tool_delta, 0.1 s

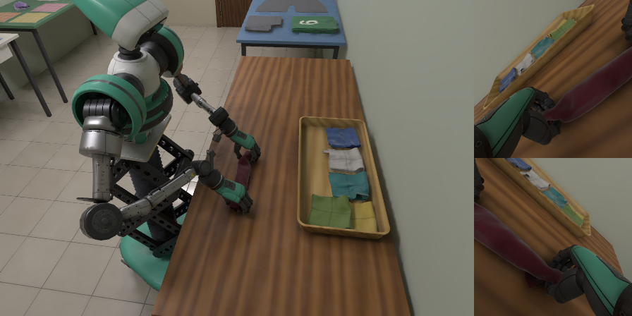R -33 886 750, 1 100 0, 100 -1 -9, 28, tips 16 32 122, 21 73 125, 4 77 124, -12 80 121, -28 82 109. L 7 886 992, 1 100 0, -97 1 23, 23, tips 17 -35 121, 21 -70 124, 4 -76 124, -13 -79 122, -27 -81 109. Base. Camera 1680, -2 66 75, 100 3 0

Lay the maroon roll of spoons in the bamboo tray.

R500500501500500500503t499485503i500504501m500499501r500497500l500497500 L500500500500500500521t498518504i500493502m500500502r500502500l500502500 B500500500
